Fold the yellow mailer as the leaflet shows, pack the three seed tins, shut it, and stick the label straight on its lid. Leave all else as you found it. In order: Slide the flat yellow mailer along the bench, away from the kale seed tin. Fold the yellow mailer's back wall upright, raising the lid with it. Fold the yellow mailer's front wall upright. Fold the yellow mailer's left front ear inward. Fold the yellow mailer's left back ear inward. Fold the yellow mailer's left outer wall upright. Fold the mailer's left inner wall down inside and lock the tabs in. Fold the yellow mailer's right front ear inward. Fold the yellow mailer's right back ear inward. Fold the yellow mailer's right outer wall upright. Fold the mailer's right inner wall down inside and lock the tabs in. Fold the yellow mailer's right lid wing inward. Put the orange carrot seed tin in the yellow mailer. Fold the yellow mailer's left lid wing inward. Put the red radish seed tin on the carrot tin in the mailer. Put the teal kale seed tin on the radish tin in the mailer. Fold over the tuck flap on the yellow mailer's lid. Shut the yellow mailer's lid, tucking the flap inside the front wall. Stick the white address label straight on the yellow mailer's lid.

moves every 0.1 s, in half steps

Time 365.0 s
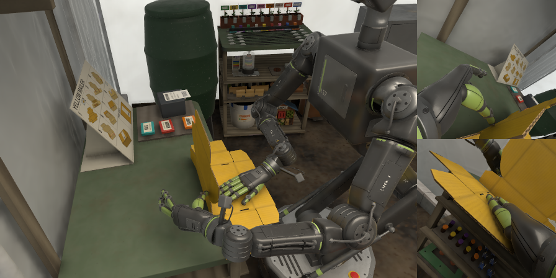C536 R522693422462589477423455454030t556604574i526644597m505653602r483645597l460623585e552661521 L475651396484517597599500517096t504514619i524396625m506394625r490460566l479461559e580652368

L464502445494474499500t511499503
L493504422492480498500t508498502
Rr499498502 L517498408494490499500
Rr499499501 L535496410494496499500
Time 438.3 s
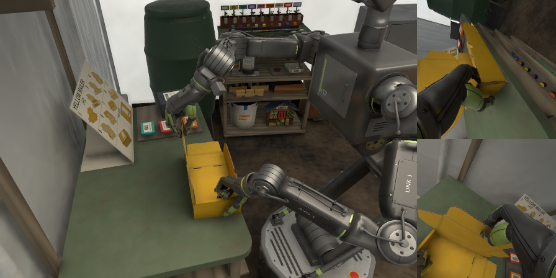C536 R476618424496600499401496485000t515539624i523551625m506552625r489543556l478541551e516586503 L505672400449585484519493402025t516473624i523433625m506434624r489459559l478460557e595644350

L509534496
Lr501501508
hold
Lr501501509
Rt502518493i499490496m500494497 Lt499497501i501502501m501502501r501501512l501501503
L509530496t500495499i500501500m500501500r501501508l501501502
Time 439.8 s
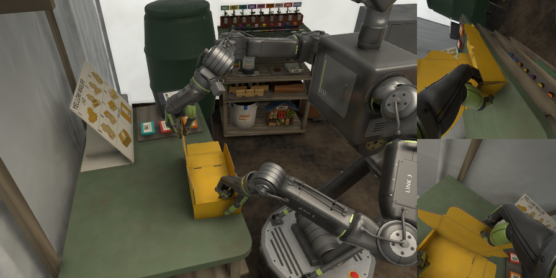C536 R476618424496600499401496485000t515539624i525551626m506552625r489543556l478541551e516586503 L506671400451586484519493402020t515471624i524436625m506436625r490460563l478461560e594643349

Lr500500506
L503506501
L503500501r500500506
L503494501r500499506
L501488502r500499505
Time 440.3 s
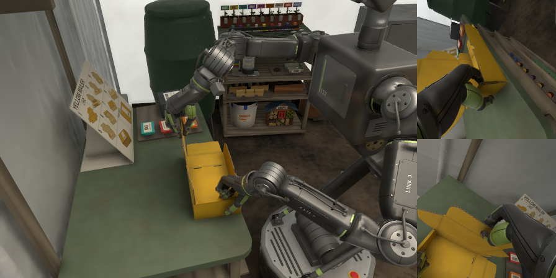C536 R476619424496600499401496485000t515539624i525551626m506552625r489543556l478541551e516586503 L506670399452586484519493402020t515471624i524435626m506436625r490460568l478461560e594643349

L501490502
Lr499500500
L501496502r500500498
hold
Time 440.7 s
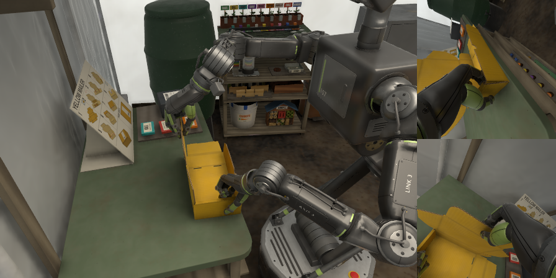C536 R475618424496600499401496486000t515539624i525551626m506552625r489543556l478541551e516586503 L506669399452586484519493402020t515471624i524435626m506436625r490459570l478461560e594642349

Lr500500498
Lr500500498
Lr500500498
Ri496491495m500495497 Lt500495500m500505500
hold
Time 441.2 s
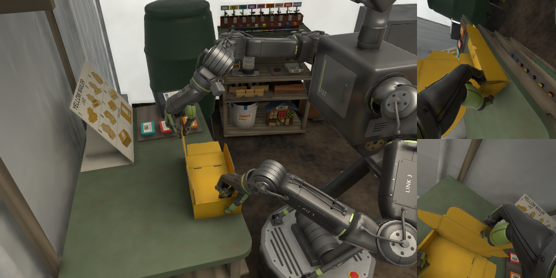C536 R476619424496600499401496485000t515539624i524551626m506552625r489543556l478541551e516586503 L506669399452586484519493402019t515470624i524435626m506436625r490459567l478461560e594642349

Lt500495500m500499500
Ri498489496 Lt500496500m500498500
Lt500496500
Lt501492497i499506498m500506498r500500499l501500499
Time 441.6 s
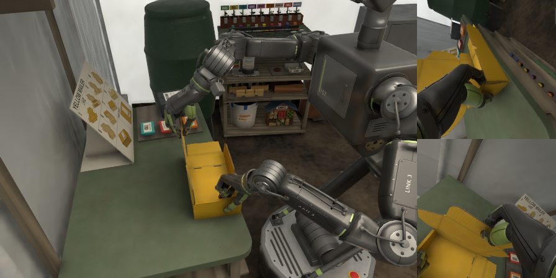C536 R476619424496600499401496485000t515539624i525552626m506552625r489543556l478541551e516586503 L506669399452586484519493402015t515465625i524435626m506436626r490459567l478461560e594642349

Lt502480491i498513496m499512495r500500497l501500498
Lt504469484i498518493m499517492l501500497
Lt504469485i498517494r500500497
Lr500500497l501500497
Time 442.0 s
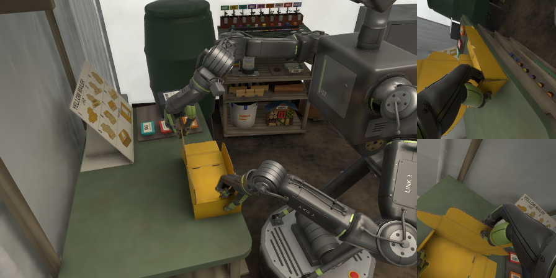C536 R475619424496600499401496486000t515539624i525551626m506552625r489543556l478541551e516586503 L506669399452586484519493402004t515459622i524441624m506441624r490460564l479461557e594642349

Lt503474487m499513494r500500497
L501496502r500500497l500500498
Lr500500497l500500498
hold
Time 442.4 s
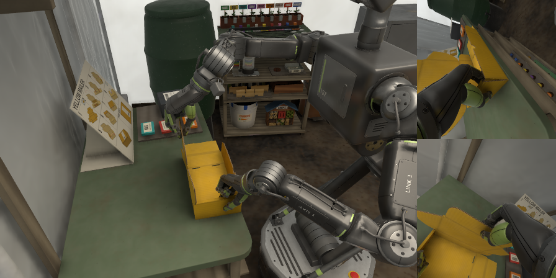C536 R476619424496600499401496485000t515539624i525551626m506552625r489543556l478541551e516586503 L506669399452586484519493402004t515459622i524441624m506441624r490460560l479461554e594642349

L501496502r500499497l500499498
hold
Rt503517493
Lr499499499l500499499
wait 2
Lr500499499l500499499
Lt503476488i498512495m499512494
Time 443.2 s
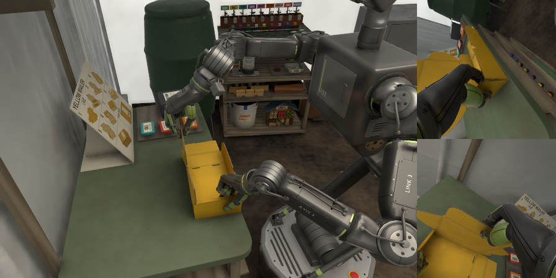C536 R475619424496600499401496485000t515539624i525551626m506552625r489543556l478541551e516586503 L506669399452586484519493402004t515459622i524440624m506441624r490458556l478459551e594642349

L501502502t502482492i498509497m500509496r500499499
L501508502t501487495i499506498m500507497
L501512502t500490496i499505499m500505498
Ri496489495 L501516502t500492497i499504499
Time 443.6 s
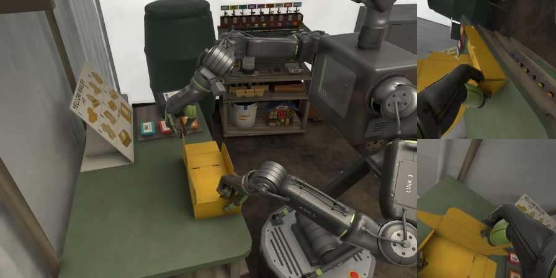C536 R476619424496600499401496485000t515539624i525551626m506552625r489543556l478541551e516586503 L506670399452586484519493402005t514460622i523440624m506440624r490457556l478458551e594642349

L501520502t500493498i499503499m500504499
L501524502t501494498i500502499m500503499
L500522500t502494498
L500522500i500501500m500502500
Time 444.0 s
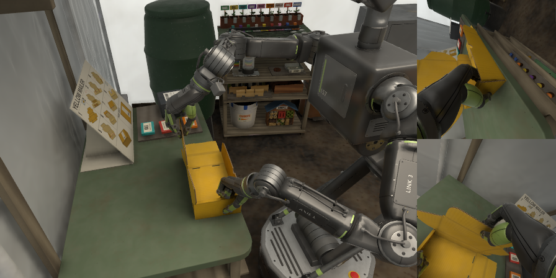C536 R476619424496600499401496485000t515539624i524551625m506552625r489543556l478541551e516586503 L506672399451586484519493402006t514462623i523441624m506441624r490457555l478458550e595643349

L502524499t502494498m500501500
L502524499
Lt502494498m500502499
L503524501
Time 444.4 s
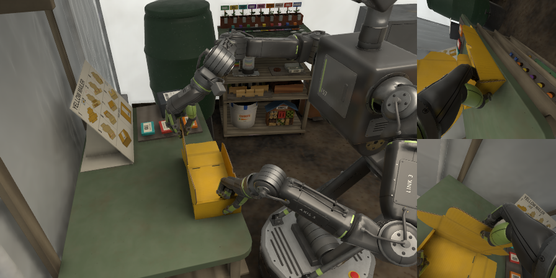C536 R476619424496600499401496485000t515539624i524551625m506552625r489543556l478541551e516586503 L505672399451586484519493402006t514462623i523441624m506441624r490457554l478458550e595643349

hold
hold
Lm500501500
hold
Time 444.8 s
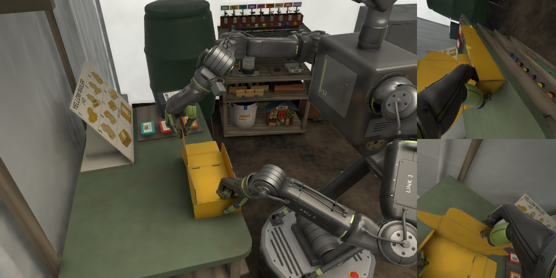C536 R476619424496600499401496485000t515539624i524551625m506552625r489543556l478541551e516586503 L505672400451585484519493402006t514463623i523441624m506441624r490457554l478458550e595643349

L504518499t502490497i500502499m499503499l500500501
L506508498t503483494i499505498m499506497r500500502
R504500502i496488495m500495498 L513500501i499506498
R519500504 L527500503t503483494i499507498m500507497
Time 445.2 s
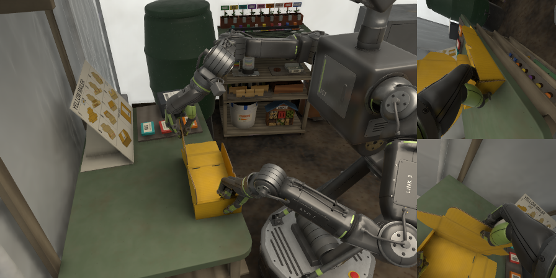C536 R476619424496600499401496485000t515539624i523551625m506552625r489543556l478541551e516586503 L507672400452586484519493402005t514461623i523440624m506441624r490456555l477458551e595643349

R536500507 L537500504m500508497l501500500
R543500509 L541502503i499508498
R537500511 L537502504i499510497m499510496
hold
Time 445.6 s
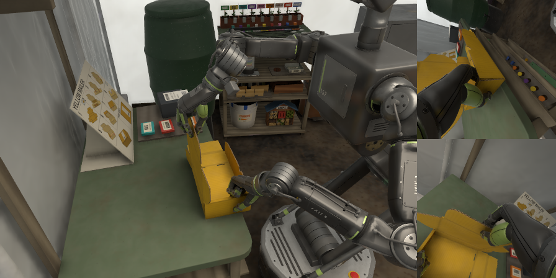C536 R484618424496600499401496485000t515539624i523551626m507553625r489543556l478541551e516586505 L514672400452586484519493402004t514460623i523440625m506441625r490456556l478458551e600642347

R503500508 L507502500
hold
hold
Rt502512496i498492497m499496499 Lt502489496i499506498m500506497
R499496506t500503499i500498499m500499499 Lt500497499i500501499m500501499
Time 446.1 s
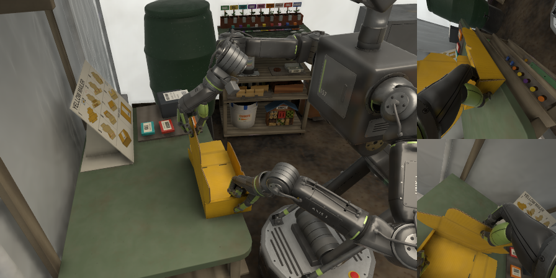C536 R484618425496600499401496485000t515539624i523552626m506553625r489543556l478541551e516586505 L514672400452586484519493402005t514461623i524440625m506441625r490457556l478458551e601642347

R498490504t500498500i500501500m500501500 Lt500502500i500498500m500499500
R498482504t500497500i500504500m500504500 Lt500504500i500497500m500497500
R499468503t500494500i500508500m500508500r500500501l500500501 Lt500508500i500494500m500494500r500500501l500500501
R501456502t500482500i500519500m500518500r500499502 Lt501522500i500481500m500480500r500502504l500502504
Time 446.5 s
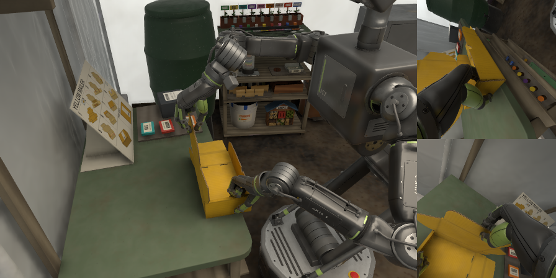C536 R483614425497600499401497485010t515533624i523558626m506559625r489542557l478541552e516584504 L514672400452586484519493402017t514467623i524435625m506435625r490457556l478458551e601642346

R501450504t500486500i500515500r500498506l501498505 Lt501520501i500484501m500483501r501504506l500501503
R502450510497498499500i500511499r500499504l501499503 Lr500502507l501502505
R519462538493488497500t500498500l501498504e497486546 L503502501m501498500r500501507l501500503
R536476570488478494500i501502500r500500502l501498503e494502594 L501500502t500502500r500501507l500499503
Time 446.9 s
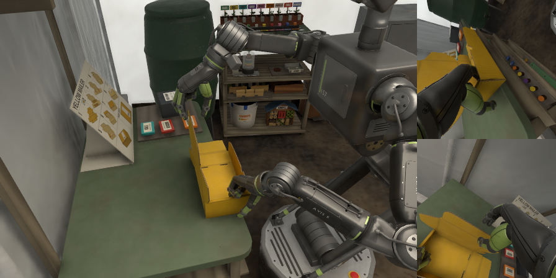C536 R486605430498600496402497480036t515521624i523572625m506572625r490541561l479539556e516580508 L514671400451586484519493402049t515485624i524421626m506421625r490460562l478460557e601642346

R547490592484472491500l501499503 L502496503r500500508l500500502
R552500600482468491500r500500502 L505488507r500499508
R557510599480468489500r500500502 L505468507502500499500r500498506l501501502
R562520596480468489500r500500502l500500501 L503446508506498501500r500499500
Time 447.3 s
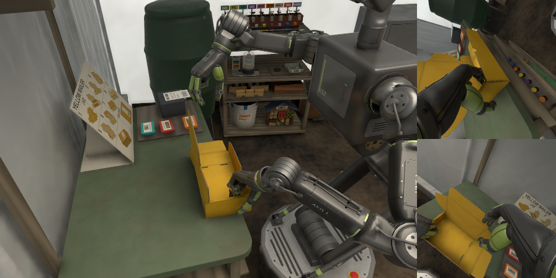C536 R497606450507598483409499458036t515521624i524572625m506572625r490541564l479539559e518588536 L514666401452587485519494402049t515485624i524421626m507421625r490459571l479461559e600641346

R560538590479470490500 L498428508509494499500r500500496
R557556582477474492500r500500501 L494420512511490495500
R553572570477480492500 L490444517507484485500
R548582559477484492500 L489476520504478478500r500500498
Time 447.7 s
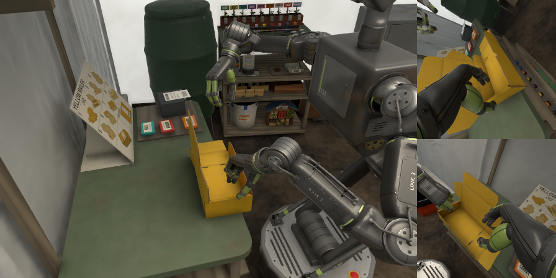C536 R510619466517593468418496443036t515521624i524572625m506572625r490541565l479538559e531602563 L513653404460591486529498404049t515485624i524421626m507421625r490460567l479461560e593638346

R545590551478488493500 L489494520502474474500r500500499
R545594547478490493500 L489500520501474473500
R544594545478490493500 L491500518502474474500
R541594545478488493500 L494500519502474474500
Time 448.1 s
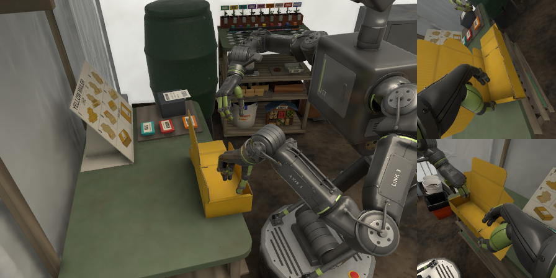C536 R519640476525586455422490438036t515521624i524572625m506572625r490541565l479539559e553608582 L511654408482597482546492412049t515485624i524421626m507421625r490460566l479461560e582638352

R540594543479488495500 L492500520500476476500
R538594541479490495500 L490504521500476476500
R533584538482492495500 L493512522501478477500
R529576536485492496500 L494520523501480480500
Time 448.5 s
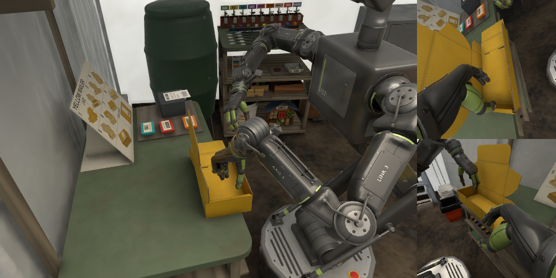C536 R527659485532577445426484434036t515521624i524572625m506572625r490541565l479539559e566605589 L510656413503598481559483421049t515485624i524421626m507421625r490460566l479461560e573637358

R526570531486492497500 L494534523500484483500
R524562527486494497500 L491562526500492490500
R519548521489496498500 L490576521501496497500
R512524511 L495560513
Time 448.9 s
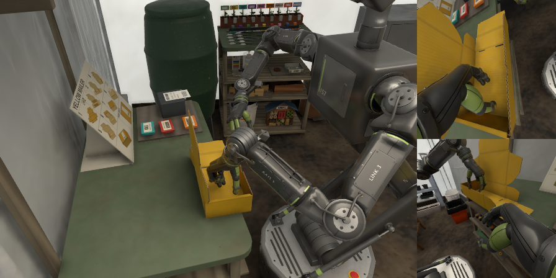C536 R531671490536571440428480433036t515521624i524572625m506572625r490541565l479539559e570608589 L508669418511598482562479425049t515485624i524421626m507421625r490460566l479461560e571641364

R506504501498498501500 L501540504
L502528499
L502520499
L503514498
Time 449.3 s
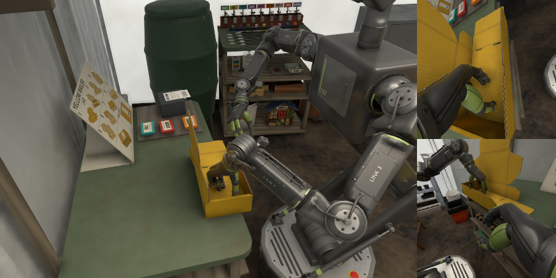C536 R532671491536571440429480433036t515521624i524572625m506572625r490541565l479539559e570609589 L508674419510598483563481425048t515485624i524424625m507421625r490460566l479461560e573644365

L504514495i500497500
Li500496500
Li500495500
Li500494501m500499500
hold
R501498494 Li500493501
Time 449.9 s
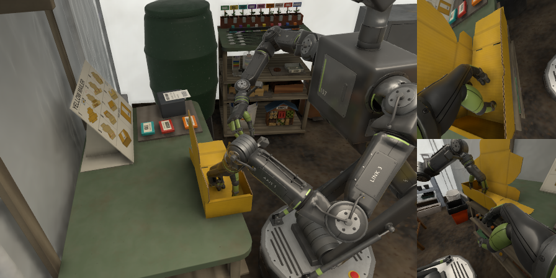C536 R532671490536571440429480433036t515521624i524572625m506572625r490541565l479539559e570609589 L508674419509598483563481424048t515485624i523423625m507421625r490460566l479461560e573644365

hold
Li501493501
Li501492502m499500501
hold
Rt500501500i498503500m498498500r501496499l502497500 Li500491501
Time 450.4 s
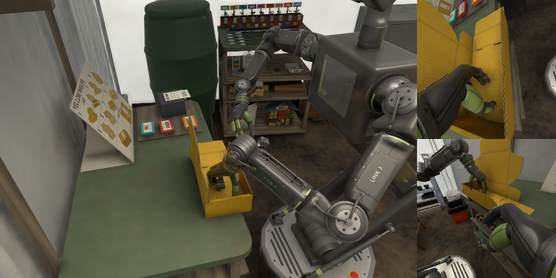C536 R532671490536571440429479433036t515521624i524572625m506572625r490541565l479539559e570609589 L508674419509598483563481424048t515485624i524423625m506421626r490460566l479461560e573644365

Rt499514501i497515501m497493502r501494498
Rt501524496m498487495 Li500490500
Rt504533487i499515499m500486494 Lm501500499
Rt506532484i500514498m501487494 Li501489501
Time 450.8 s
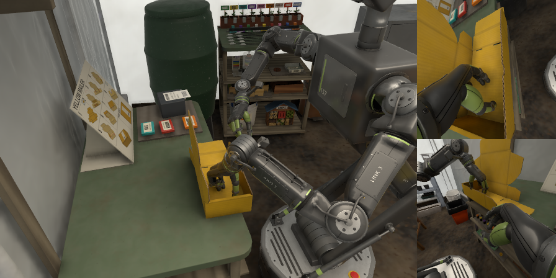C536 R532671490536571440429479433014t516545620i521588626m504560621r491535564l480535559e570609589 L508674419509598483563481424048t515485624i524423625m506421625r490460566l479461560e573644365

Rt507528480m501488493 Lm501500500
Rt506523479m500488493 Li501489501
Rt505518481i500503500m500489492 Li501488500
Rt503512486i500502500m501490491
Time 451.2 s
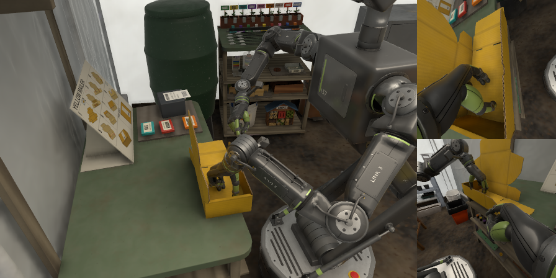C536 R532671490536571440429479433000t524577595i522599625m505544613r491535564l480535559e570609589 L508673419509598483563481424049t515485624i524422625m507420625r490460566l479461560e573644365

Rt502507493i500503500m500490490
Ri500503500m500491490 Li500488501
Rt500502498i500503500m500492490
Rt500501498i500503500m500493490 Li500487501
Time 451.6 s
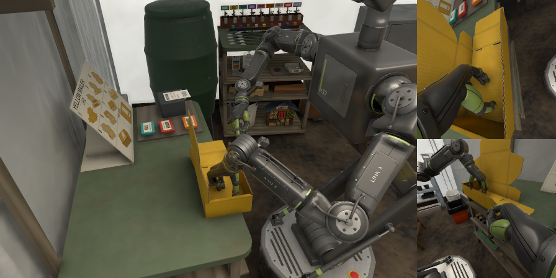C536 R532671490536571440429479433000t526583590i522604624m505532600r491535564l480535559e570609589 L508673419509598483563481424049t515485624i524422625m507421625r490460566l479461560e573644365

Ri500504499m500495491
Ri500506498m500498493
Rm500499495 Li501486500
R498500497m500500495
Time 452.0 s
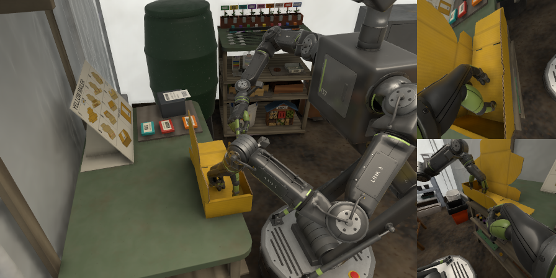C536 R532671490536571440429479433000t526582590i522611622m505528590r491535564l480535559e570609589 L508673419509598483563481424049t515485624i523422626m507421625r490460566l479461560e573644364

Rm500501495
Rm500501496 Li501486500
Rm500501496
Rm500501496 Li501485500
Rm500501496e506506501
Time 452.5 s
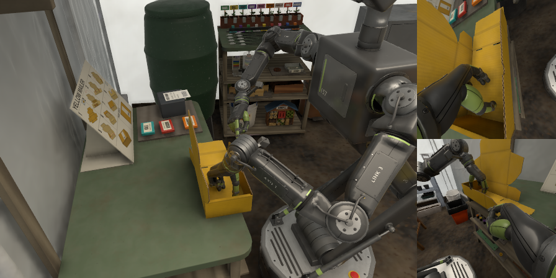C536 R532671490536571440429479433000t526582590i522612622m505529582r491535564l480535559e570609589 L508673419509598483563481424049t515485624i524422626m507421625r490460566l479461560e573644364

Rm500502496e514514503
Rm500502496e514520500
Rm500502496e513520498 Li501484499
Rm500502496e519524499
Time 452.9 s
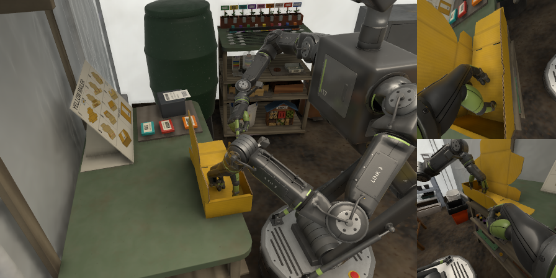C536 R532671490536571440429479433000t526582590i522612622m505532577r491535564l480535559e573613589 L508673419509598483563481424049t515485624i524421625m507421625r490460566l479461560e573644364

Rm500502496e522530497
Rm500502496e524532496
Rm500502496e525536495
Rm500503497e530544491
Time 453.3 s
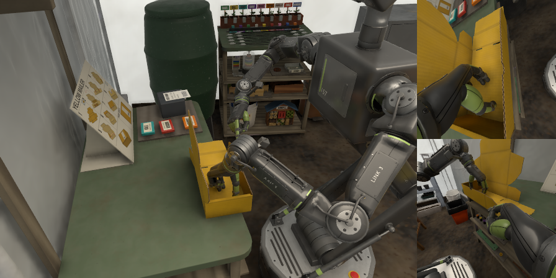C536 R532671490536571440429479433000t526582590i522612622m505534572r491535564l480535559e578620588 L508674419509598483563481424049t515485624i524421625m507421625r490460566l479461560e573644364

Rm500503497e534550486
Re536554482 Li500485501
Re539562475
Re540568467
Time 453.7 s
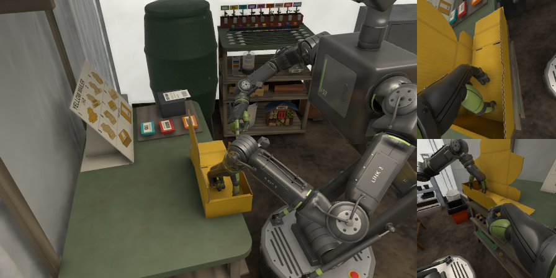C536 R532671490536571440429479433000t526582590i522612622m505537569r491535564l480535559e586632584 L508673419509598483563481424049t515485624i524421625m507421625r490460566l479461560e573644364

Re539570458 Li501484500
R497500499e537570452
Re526554460
hold
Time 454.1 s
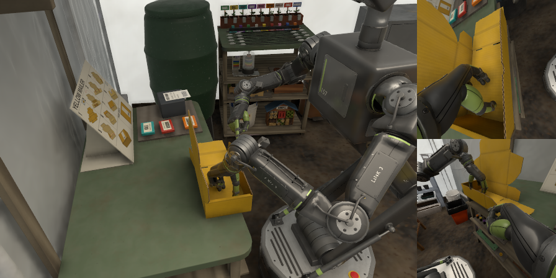C536 R532671490536571440429479433000t526582590i522612622m505537569r491535564l480535559e594646575 L508673419509598483563481424049t515485624i524421626m507421625r490460566l479461560e573644364

hold
hold
R498504487495506503500
R496510473490512507500
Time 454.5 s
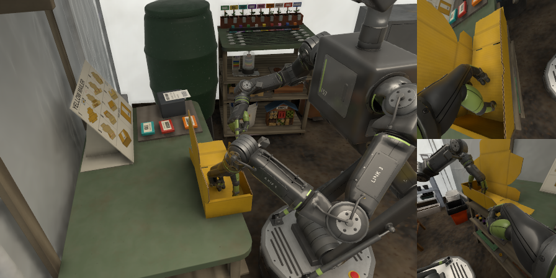C536 R532672489534571438428478435000t526582590i522612622m505537569r491535564l480535559e595647574 L508673419509598483563481424049t515485624i524421626m507421625r490460566l479461560e573644364

R491514465486520512500
R480516468483524514500
R464512476485518510500
R450506484492508506500 Li501484499
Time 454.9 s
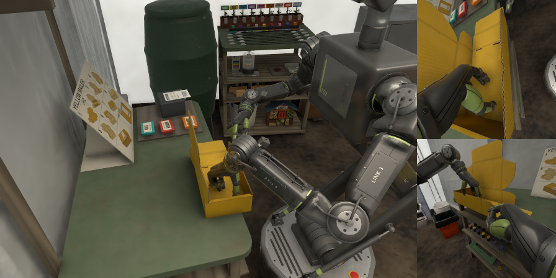C536 R527674482519565427422465449000t526582590i522612622m505537569r491535564l480535559e601655566 L508673418509598483563481424050t515485624i524421626m507421625r490460566l479461560e573644364

R444496485502496499500
R445490484512484492500
R450484481519476489500
R458484478521474488500
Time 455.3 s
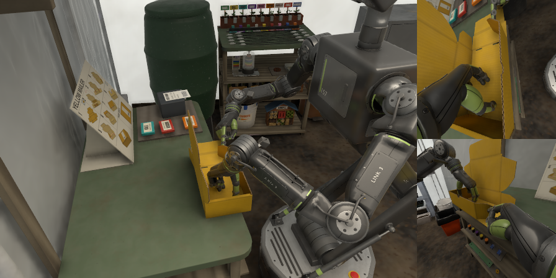C536 R517673478529569434426471439000t526582590i522611622m505537569r491535564l480535559e583655565 L508673418509598483563481424050t515485624i524420625m507421625r490460566l479461560e573644364

R466484475523474487500i499502499 Li501485500
R472482471523472487500i499504498
R479482466521472488500i500505497
R485484464521472488500i501506497
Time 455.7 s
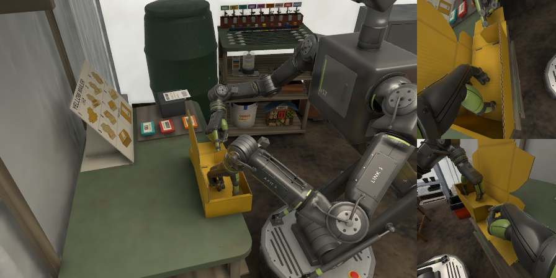C536 R511670473548575453439489421000t526582590i521613621m505537569r491535564l480535559e561652559 L508673418509598483563481424050t515485624i524420625m507421625r490460566l479461560e573644364

R492484464523472487500i502506497
R499484464524472488500i503505497
R506486467522472490500i503501499
R511486470522472490500i502498501 Li501485501
